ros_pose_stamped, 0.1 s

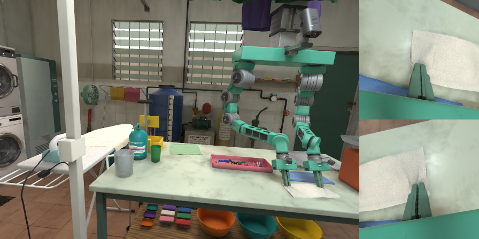R 385 -84 3, 49 0 -87, -1 -100 -1, 2. L 386 95 2, 48 0 -88, -1 -100 0, 0. Base. Camera 1189 -704 488, -98 5 -18, 4 100 5
right_pose: {position: {x: 0.3852, y: -0.0838, z: 0.0028}, orientation: {x: -0.968, y: 0.004, z: -0.251, w: 0.003}}
right_gripper: {position: 0.0022}
left_pose: {position: {x: 0.3855, y: 0.0950, z: 0.0018}, orientation: {x: 0.969, y: -0.003, z: 0.248, w: 0.001}}
left_gripper: {position: 0.0001}
base: {forward: 0.0000, left: 0.0000, turn_left: 0.000}

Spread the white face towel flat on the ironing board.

right_pose: {position: {x: 0.3832, y: -0.0849, z: -0.0002}, orientation: {x: -0.969, y: 0.004, z: -0.248, w: 0.002}}
right_gripper: {position: 0.0050}
left_pose: {position: {x: 0.3844, y: 0.0951, z: -0.0001}, orientation: {x: 0.969, y: -0.002, z: 0.247, w: 0.002}}
left_gripper: {position: 0.0000}
